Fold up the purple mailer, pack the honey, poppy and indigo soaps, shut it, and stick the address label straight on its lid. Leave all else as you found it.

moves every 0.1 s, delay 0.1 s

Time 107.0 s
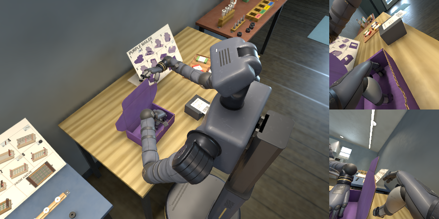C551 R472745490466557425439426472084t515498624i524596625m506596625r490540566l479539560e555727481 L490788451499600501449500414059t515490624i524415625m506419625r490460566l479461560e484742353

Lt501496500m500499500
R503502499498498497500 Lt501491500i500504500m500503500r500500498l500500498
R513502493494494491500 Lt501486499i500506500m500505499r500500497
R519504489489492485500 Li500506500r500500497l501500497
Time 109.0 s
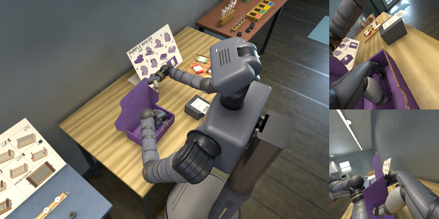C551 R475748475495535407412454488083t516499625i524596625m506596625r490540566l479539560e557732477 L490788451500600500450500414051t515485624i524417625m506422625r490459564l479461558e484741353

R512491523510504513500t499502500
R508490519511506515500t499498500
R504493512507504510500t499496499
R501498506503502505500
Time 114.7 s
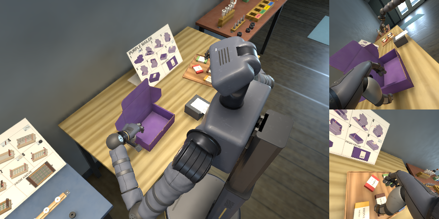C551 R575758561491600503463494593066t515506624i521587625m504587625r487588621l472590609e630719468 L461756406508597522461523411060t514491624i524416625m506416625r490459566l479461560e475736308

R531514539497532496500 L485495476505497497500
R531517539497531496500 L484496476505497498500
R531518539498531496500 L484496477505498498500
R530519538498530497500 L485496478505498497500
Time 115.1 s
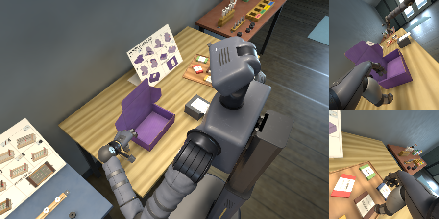C551 R589764578496600502508498600066t515506624i521587625m504587625r487588621l472590609e621719477 L454753396511595530466532412060t514491624i524416625m506416625r490459566l479461560e478733298

R527518534498528497500 L487496480504497498500
R518512521498519498500 L492498487502498499500
R508506509499509498500 L496499494501500499500
R502503502
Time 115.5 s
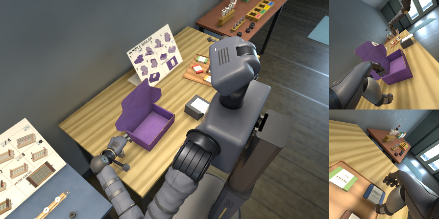C551 R599769590500600500541500591066t515506624i521587625m504587625r487588621l472590609e608716488 L450752390512593535469537412060t514491624i524416625m506416625r490459566l479461560e480731292

L500500500500500500500
hold
R500501500
hold
hold
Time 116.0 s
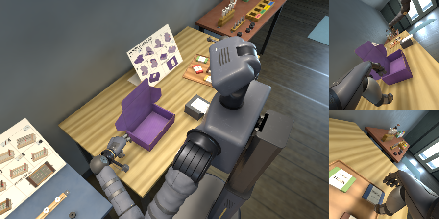C551 R600770590501600500542500591066t515506624i521587625m504587625r487588621l472590609e607716489 L449752390513593535469537413060t514491624i524416625m506416625r490459566l479461560e480731292

hold
R500499499 L500500499
L501499499
R500499499 L501499499
hold
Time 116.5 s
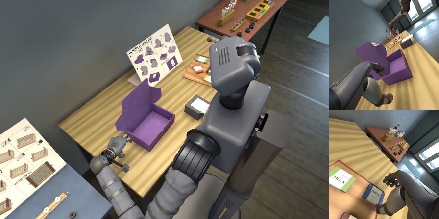C551 R600770590501600500542500591066t515506624i521587625m504587625r487588621l472590609e607716489 L450752389513593535469537413060t514491624i524416625m506416625r490459566l479461560e480731292

hold
hold
R501511501t500503500i500499500m500499500r500498500l500498500
R502521502500500501500t500510500i500495500m500497500
R501525502t500504500i500498500m500499500
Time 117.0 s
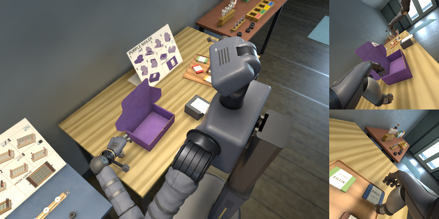C551 R600771590501600500542500591065t515507624i521587625m504587625r487588621l473589609e606716489 L450752389513593535469537413060t514491624i524416625m506416625r490459566l479461560e480731292

R501524502t500498500m500499500
R501518502
R500512501t500497500
R500509500
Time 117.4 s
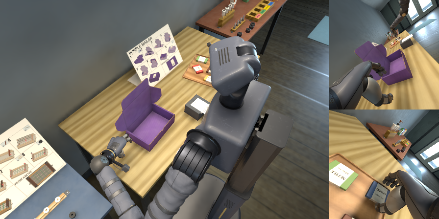C551 R600781591500600499542501591061t515509625i521585625m504586625r487586621l472588609e601717490 L450752389513593535469537413060t514491624i524416625m506416625r490459566l479461560e480731292

R500509499
R500505500
R500502499
R499500497
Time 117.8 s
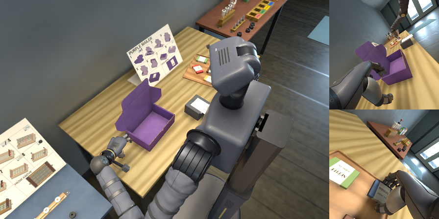C551 R600785591500600500542500591062t515508625i521585625m504585625r487586621l472588609e599717491 L450752389513593535469537413060t514491624i524416625m506416625r490459566l479461560e480731292

R498500494
R498501493
R498503494
R497505495
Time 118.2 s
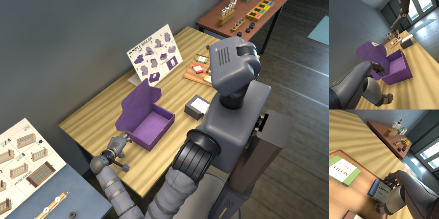C551 R600785589500600500542500591062t515508625i521585625m504585625r487586621l472588609e602719489 L450752389513593535469537413060t514491624i524416625m506416625r490459566l479461560e480731292

R497506496
hold
hold
hold
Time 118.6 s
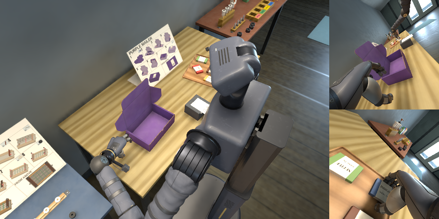C551 R599787587500600500542500591062t515508625i521585625m504585625r487586621l472588609e602720487 L450752389513593535469537413060t514491624i524416625m506416625r490459566l479461560e480731292

hold
hold
hold
R501500500
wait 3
R500499500t500508500i500492500m500492500r500491500l500491500
R500499501t500502500i500499500m500499500r500494500l500494500
Rt500508500i500497500m500499500r500495500
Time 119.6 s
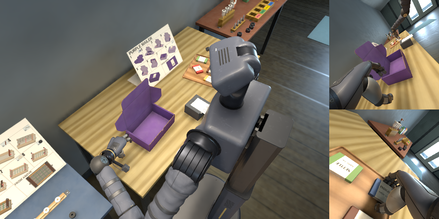C551 R599787587500600500542500591058t515510625i521583625m504584625r487584621l472585609e602720487 L450752389513593535469537413060t514491624i524416625m506416625r490459566l479461560e480731292

R501500501t501516498i500492499m500497499r500496500l500498500
R501500501t501521497i500489499m500494499
R500500502r500497500
Rt500520496i500487498m500493499l500497500
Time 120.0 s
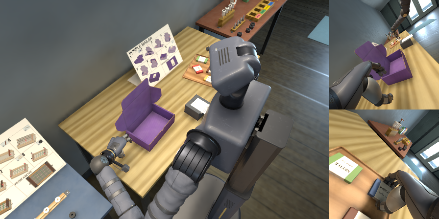C551 R599787588500600500542500591050t516516624i521581625m504581625r487580622l472579609e602720488 L450752389513593535469537413060t514491624i524416625m506416625r490459566l479461560e480731292

hold
Ri500488499r501497500
Rm500494500
R500497499
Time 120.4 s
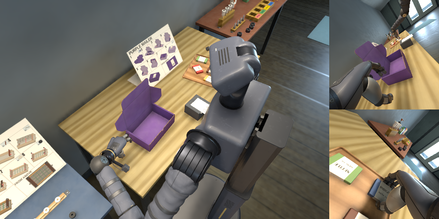C551 R599787588500600500542500591049t516516624i521580625m504580625r488580622l472577609e601719488 L450752389513593535469537413060t514491624i524416625m506416625r490459566l479461560e480731292

R500486499
R500474498
R497468488500501500500 L500500499
R493470474500503500500
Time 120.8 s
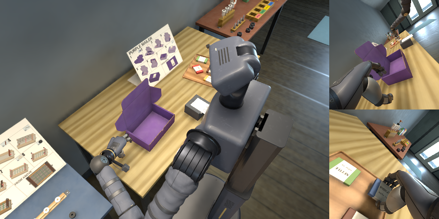C551 R599780587500600500542500591049t516516624i521580625m504580626r488580622l472577609e604719487 L450752389513593535469537413060t514491624i524416625m506416625r490459566l479461560e480731292

R489478457500505500500e531511472
R486487445500506500500
R486491440499507500500
R485492440499507501500
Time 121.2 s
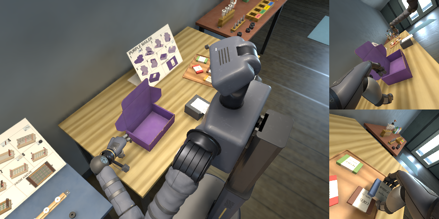C551 R594771568500600501549499587049t516516624i521580625m504580626r488580622l472577609e617724475 L450752389513593535469537413060t514491624i524416625m506416625r490459566l479461560e480731292

R485492442499507501500
R487493448499506500500e508512472
R491495466499504500500e506506484
R496499483499502500500
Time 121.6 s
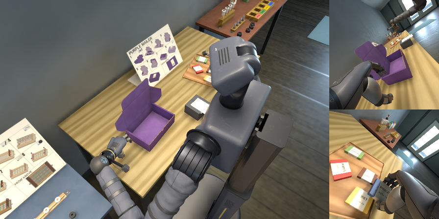C551 R588768545500600501557500582049t516516624i521580625m504580626r488580622l472577609e622731461 L450752389513593535469537413060t514491624i524416625m506416625r490459566l479461560e480731292

hold
hold
hold
hold
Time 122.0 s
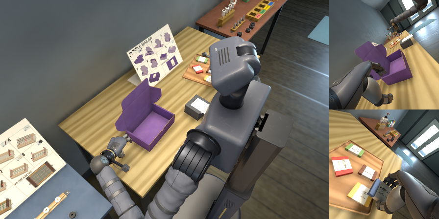C551 R588768543500600500558500582049t516516624i521580625m504580626r488580622l472577609e623732459 L450752389513593535469537413060t514491624i524416625m506416625r490459566l479461560e480731291

R492506502
R485514505
R482517507
R483517507t499519496m501494498r500496499
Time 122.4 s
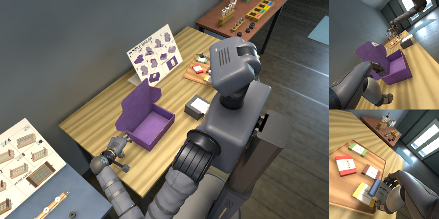C551 R584772544500600500558500582049t516516624i521580625m504580626r488580622l472577609e620733460 L450752389513593535469537413060t514491624i524416625m506416625r490459566l479461560e480731291

R483516506500499500500
R485516505
R490515503
R497514501
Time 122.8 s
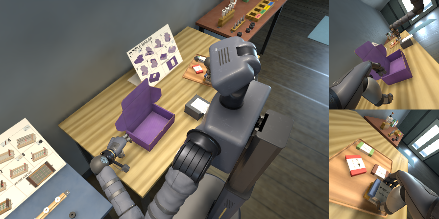C551 R577779547500600499557501582049t515515624i521580626m504580625r488579621l472577609e614735463 L450752389513593535469537413060t514491624i524416625m506416625r490459566l479461560e480731291

R500508500
hold
hold
R500500500
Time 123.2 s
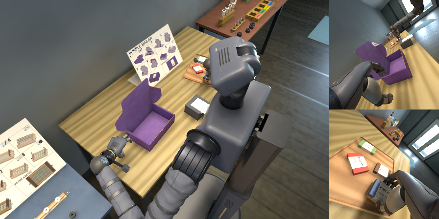C551 R576782547500600500557500582049t515515624i521580626m504580625r488579621l472577609e612736463 L450752389513593535469537413060t514491624i524416625m506416625r490459566l479461560e480731291

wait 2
Rt500510499i500495500m500497500r500498500
R501500501t501500500i500499500m500499500r500499500
Rt500499500i500501500m500502500r500502500l500502500
Rt500498500i500503500m500503500r500503500l500503500
Rt500497500i500504500m500504500r500505500l500505500
R500500500t500494500i500506500m500506500r500506500l500510500
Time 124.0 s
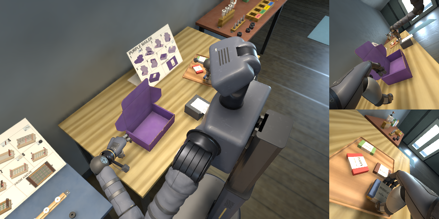C551 R577782547500600500557500582054t516512624i521581626m504581625r488581621l472578609e613736463 L450752389513593535469537413060t514491624i524416625m506416625r490459566l479461560e480731291

Rm500504500r500505500l501507500
hold
Rl500502500
hold
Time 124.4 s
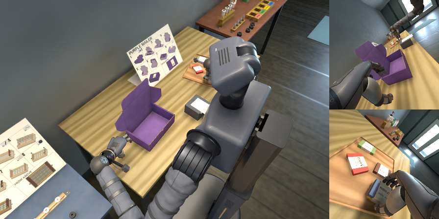C551 R577782547500600500557501582065t516507624i521587626m504586625r488587621l473587609e612736463 L450752389513593535469537413060t514491624i524416625m506416625r490459566l479461560e480731291

hold
Rt499500500
R501502501
R501506501
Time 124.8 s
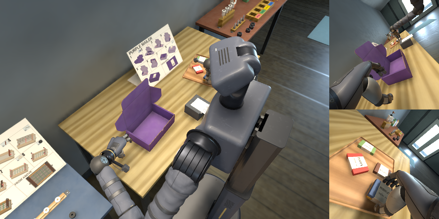C551 R577782547500600500557501582065t515506624i521587626m504587625r488587621l472589609e612736463 L450752389513593535469537413060t514491624i524416625m506416625r490459566l479461560e480731291

R500509500
R499510499
R500508500
R500504500
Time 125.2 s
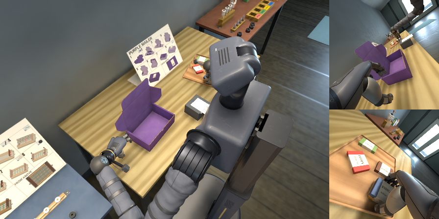C551 R577786547500600500557501582065t515506624i521587626m504587625r488587621l472589609e612737462 L450752389513593535469537413060t514491624i524416625m506416625r490459566l479461560e480731291

hold
hold
hold
Rt500509500i500492500m500492500r500491500l500493500
R500500499t500513500i500489500m500488500r500488500l500490500
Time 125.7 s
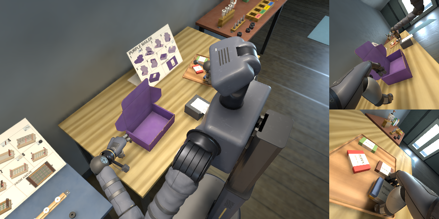C551 R577787548500600500557500582065t515507624i521587626m504586625r488587621l472588609e611737462 L450752389513593535469537413060t514491624i524416625m506416625r490459566l479461560e480731291

Rt500512500i500489500m500489500r500489500l500491499
Rt500501500i500502500m500502500r500499500l500499499
Rt501509499i500501499m500502499
Rt501518498i500496499m500500499r500499500l500502500
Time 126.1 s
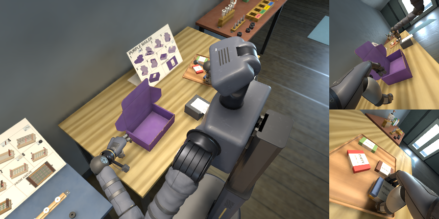C551 R577787547500600500557501582053t515512625i521580626m504580625r487579622l472579609e612737462 L450752389513593535469537413060t514491624i524416625m506416625r490459566l479461560e480731291

Rt501518497i499492499m500497499r500497500
Rt500520497i499487499m500492499l500498500
Rm500491499r501496499l500495500
R499500499
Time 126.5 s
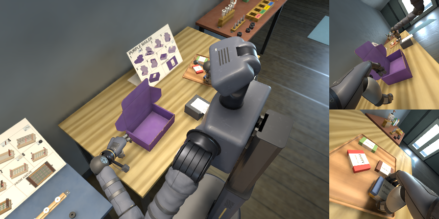C551 R577787547500600500557500582049t516516624i521580625m504580625r487580622l472579609e612737462 L450752389513593535469537413060t514491624i524416625m506416625r490459566l479461560e480731291

Rm500493499
Rt500520496r500496500
hold
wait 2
R500487500e505496504
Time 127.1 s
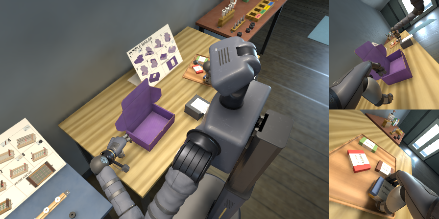C551 R576787547500600500557500582049t516515624i520579625m504579625r487579622l472576609e611737462 L450752389513593535469537413060t514491624i524416625m506416625r490459566l479461560e480731291

R500475501500499500500e507493506
R499468507501495500500e508490510
R497469513500489500500
R494477524500481500500
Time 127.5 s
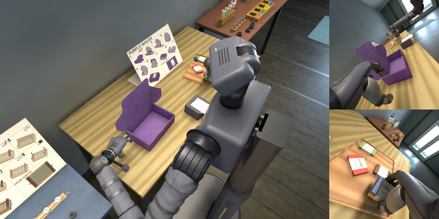C551 R576779548499600500554500584049t516515624i520579626m504579625r487578622l472576609e614734464 L450752389513593535469537413060t514491624i524416625m506416625r490459566l479461560e480731291

R491487532500475500500t499521497i500489499
R490492536500472500500
R489492536500471500500
R489492536501470501500
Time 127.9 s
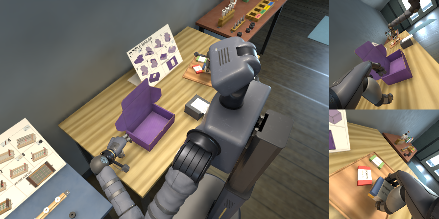C551 R573772561500600499523501597049t515515625i521579626m504579625r487578622l472576609e617727472 L450752389513593535469537413060t514491624i524416625m506416625r490459566l479461560e480731291

R490492535501471501500
R491493534501473501500
R492493531501475500500
R495494521501483500500
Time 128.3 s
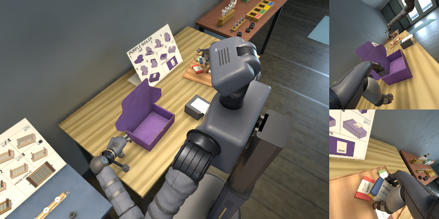C551 R568769576500600499480501598049t515515625i521579626m504579625r487579622l472576609e615717483 L450752389513593535469537413060t514491624i524416625m506416625r490459566l479461560e480731291

R497496510501492501500
R499498502
Rt498521496
hold
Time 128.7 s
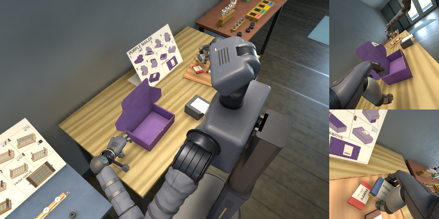C551 R567768581500600500464500593049t515515625i521579626m504579625r487579622l472576609e612714488 L450752389513593535469537413060t514491624i524416625m506416625r490459566l479461560e480731291

hold
hold
R500499500
R495505496
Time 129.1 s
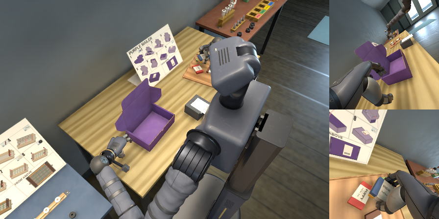C551 R567768581499600500465500594049t514515625i521579626m504579625r487579622l472576609e612714488 L450752389513593535469537413060t514491624i524416625m506416625r490459566l479461560e480731291

R486515490
R480523486
R478524485500501500500
R482521488
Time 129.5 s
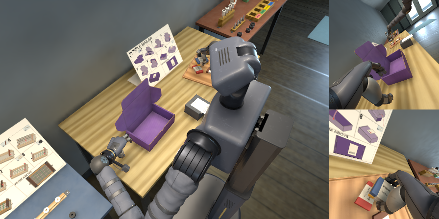C551 R562774578499600500465500594049t514515625i521579626m504579625r487579622l472576609e610718486 L450752389513593535469537413060t514491624i524416625m506416625r490459566l479461560e480731291

R491517494
R499512498
hold
hold
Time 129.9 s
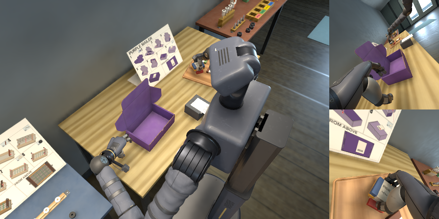C551 R557782575499600500465500594049t514515625i521579626m504579625r487579622l472576609e606722484 L450752389513593535469537413060t514491624i524416625m506416625r490459566l479461560e480731291

hold
Rt500521496i501489498
hold
R500500500t500511499i500495500m500497500r500498500
Rt500501500i499500500m499500500r499500500
Rt500499500i499502500m500502500r500502500l500502500
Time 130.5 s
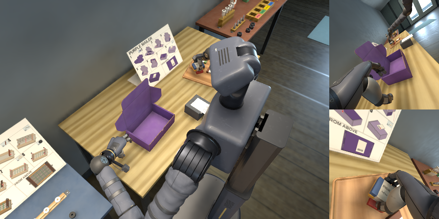C551 R557782575499600500465500594051t515513625i521580626m504580626r487579622l472576609e606722484 L450752389513593535469537413060t514491624i524416625m506416625r490459566l479461560e480731291

Rt500498500i500503500m500503500r500503500l500503500
Rt500497500i500504500m500504500r500504500l500505500
Rt500492500i500507500m500507500r500508500l500511500
Rt500485500i500514500m500514500r500515500l501514498
Rt500482499i500515500m500518500r501516499l501516496
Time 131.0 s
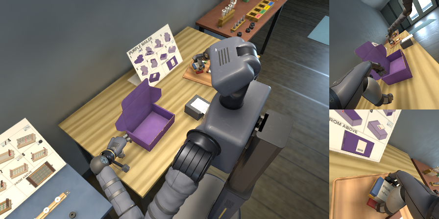C551 R557782575499600500465500594065t515507625i521587626m503587626r487587622l472586609e606722484 L450752389513593535469537413060t514491624i524416625m506416625r490459566l479461560e480731291

Rr501513499
Ri500506499l499506497
Rr500503500l499504498
Ri500502500
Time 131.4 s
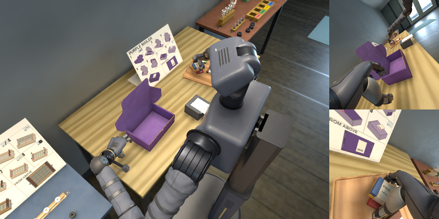C551 R557782575499600500465500594095t515491624i521601625m503602626r488602621l473598605e606722484 L450752389513593535469537413060t514491624i524416625m506416625r490459566l479461560e480731291

hold
hold
hold
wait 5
R500502500
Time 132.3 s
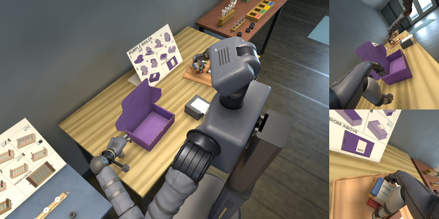C551 R557782575499600500465500594096t515491624i521602625m503602626r488603621l472602604e606722484 L450752389513593535469537413060t514491624i524416625m506416625r490459566l479461560e480731291

R500506500
R500509499
R500510499
R500508500
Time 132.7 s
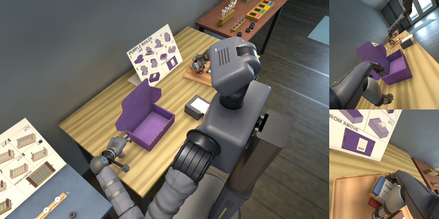C551 R557785575499600500465500594096t515491624i521602625m503602626r488603621l472602604e605723484 L450752389513593535469537413060t514491624i524416625m506416625r490459566l479461560e480731291

R500504500
hold
hold
hold
Rt500511501i500494500m501492500r500491500l500493503
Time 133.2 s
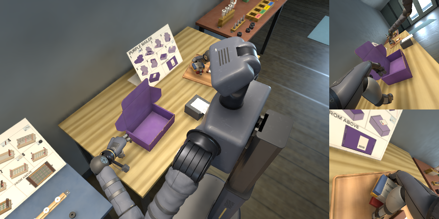C551 R557787575499600500465500594096t515491624i521602625m503602626r488603621l472602604e605723484 L450752389513593535469537413060t514491624i524416625m506416625r490459566l479461560e480731291

Rt500514501i500490500m501489500r500488500l500490504
Rt500512500i500490499m500489499r500488500l500490504
Rt500499500i500498500m500501500r500499500l499500500
Rt500507501i500500501m500501500r500499500l500504499
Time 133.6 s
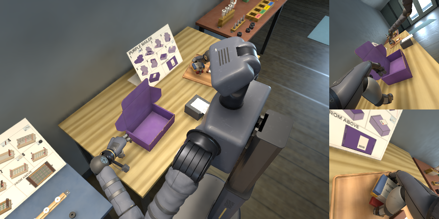C551 R557787575499600500465500594079t515499624i521593625m504593625r488593621l473588610e605723484 L450752389513593535469537413060t514491624i524416625m506416625r490459566l479461560e480731291

Rt500517501i500497501m500499500r500498500
Rt501522501i500492501m500495500r500497500l500503499
Rt501519500i500491501r500496501
Rt500519500i500489501m500493500r500495501l500499500
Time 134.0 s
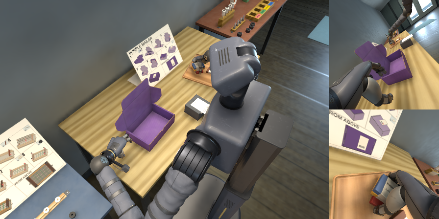C551 R557787575499600500465500594077t515502625i521594626m504595625r487594621l473593608e605723484 L450752389513593535469537413060t514491624i524416625m506416625r490459566l479461560e480731291

hold
Rr500496500
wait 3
R500486500
R500473500
R500465500
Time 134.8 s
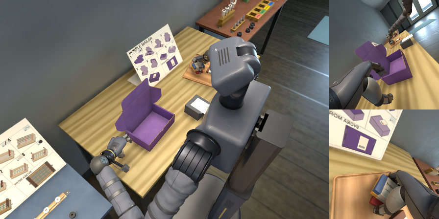C551 R557785575500600499465500594077t516502625i521594626m504594625r487594622l473592608e605723484 L450752389513593535469537413060t514491624i524416625m506416625r490459566l479461560e480731291

R500464498
R498465492500498500500
R496467484500496500500t499520500r501496500e520487499
R494475473500493500500
